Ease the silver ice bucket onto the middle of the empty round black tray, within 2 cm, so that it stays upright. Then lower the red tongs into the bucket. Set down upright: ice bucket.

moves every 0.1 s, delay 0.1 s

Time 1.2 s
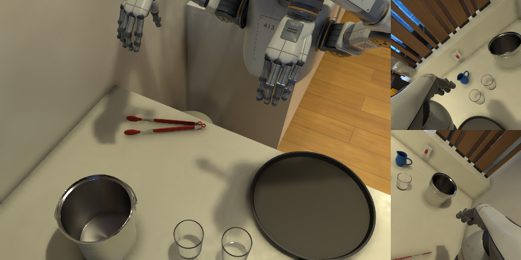C551 R469658459500600499452499412096t515488623i521606624m504606625r487607622l472604602e467651533 L543643399499600500547500588096t515512623i521394624m504394625r487393622l472396602e611631429

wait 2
R502500498499499499500
R504501496499498498500
R505503493498497496500
R508503490497496494500
R510503488496496492500
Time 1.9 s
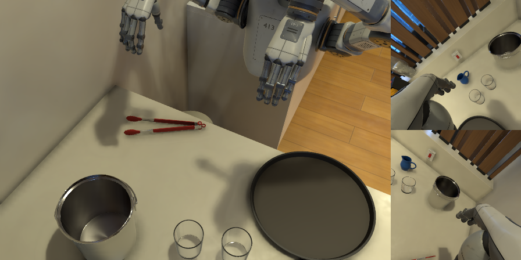C551 R470658457503600497455499411096t515488623i521606624m504606625r487607622l472604602e467652533 L543643399499600500547500588096t515512623i521394624m504394625r487393622l472396602e611631429

R513503486495495491500
R515503484494494489500e499502499
R517501483494494486500e499502499
R519500481492494484500e499502498
R519498480491495483500
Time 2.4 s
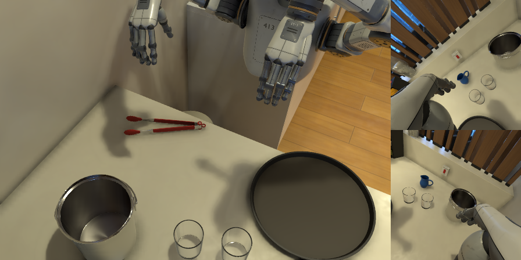C551 R480659447526596488465498406096t515488623i521606624m504606625r487607622l472604602e466653531 L543643399499600500547500588096t515512623i521394624m504394625r487393622l472396602e611631429

R520495479490496480500
R519492478490496478500
R517488477489498475500e498505497
R513484477488500474500e498505499
R508481477487502472500e497508498
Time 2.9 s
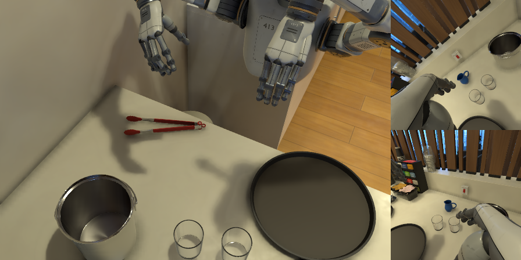C551 R491654435563573474470493405096t515488623i521606624m504606625r487607622l472604602e465656529 L543643399499600500547500588096t515512623i521394624m504394625r487393622l472396602e611631429

R501478476487505469500e497509497
R492476475488508467500e497509496
R482477476489510467500e497509496
R470479476489513466500e497510497
R458484477490517464500e498508499
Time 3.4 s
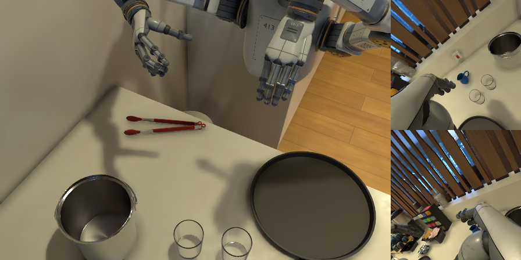C551 R488639421586518453453494412096t515488623i521606624m504606625r487607622l472604602e463660527 L543643399499600500547500588096t515512623i521394624m504394625r487393622l472396602e611631429

R448490478492520463500e498509498
R439498479494523462500e498509497
R436506481496523461500
R440512482497522458500
R448515482497521455500
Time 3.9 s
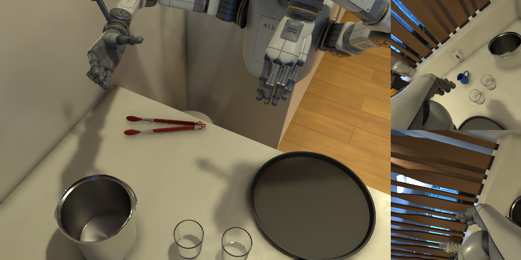C551 R455635408551457425429528435096t515488623i521606624m504606625r487607622l472604602e462665524 L543643399499600500547500588096t515512623i521394624m504394625r487393622l472396602e611631429

R459519480496519452500
R469525478494517448500
R478532479492515444500
R485536483490514444500
R490534488488513448500
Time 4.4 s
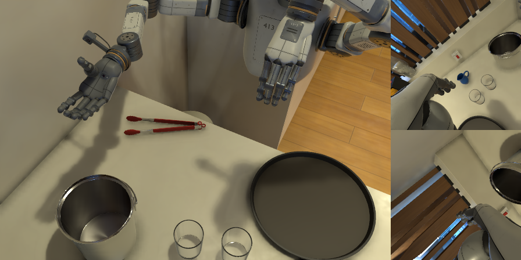C551 R433649398469438428467578447096t515488623i521606624m504606625r487607622l472604602e463667512 L543643399499600500547500588096t515512623i521394624m504394625r487393622l472396602e611631429

R494529491486511453500e505506477
R496524492483510455500e505505482
R498521493482509458500e505504483
R501521493481509459500e505504485
R503519493481510460500e505506487
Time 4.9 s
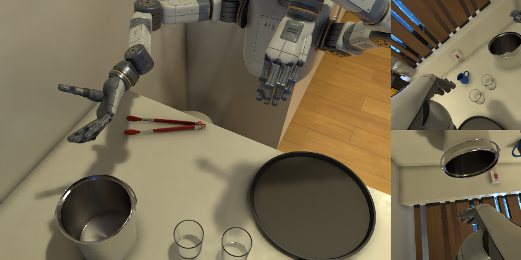C551 R428665394416473453521563425096t515488623i521606624m504606625r487607622l472604602e465670499 L543643399499600500547500588096t515512623i521394624m504394625r487393622l472396602e611631429

R505520493482510461500e505505487
R507521492482510462500e505505489
R508521492483511463500e506505487
R510520492484511464500e505505489
R512520492485511466500e505506490
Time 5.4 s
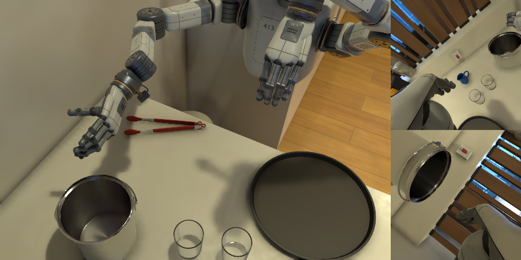C551 R431677391407521471533517407096t515488623i521606624m504606625r487607622l472604602e468673492 L543643399499600500547500588096t515512623i521394624m504394625r487393622l472396602e611632429

R513519492486512467500e506505489
R514519492488512469500e506506490 Le499502501
R514515492488511470500e505505491
R514515493489511472500e504506492
R514515493491511474500e505506491
